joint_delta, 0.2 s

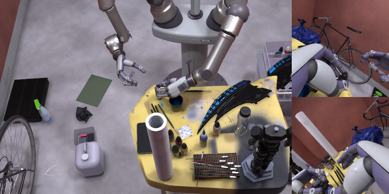R joints 23 35 138 -55 -65 68, 522 -214 124, 30 92 -26, 95 -30 5, 65, tips 17 11 137, 26 92 138, 5 92 138, -11 31 88. L joints -11 55 83 81 38 -64, 553 -108 96, -28 -80 -53, -92 38 -9, 15, tips 17 -35 137, 24 -66 137, 5 -67 138, -11 -28 70. Camera 1478 159 1423, -53 -20 -82, -19 98 -11

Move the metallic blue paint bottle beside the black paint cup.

R500500500500500500501t500500500i500500500m500500500r500501500 L500500500500500500503t500502500i500498500m500498500r500500500
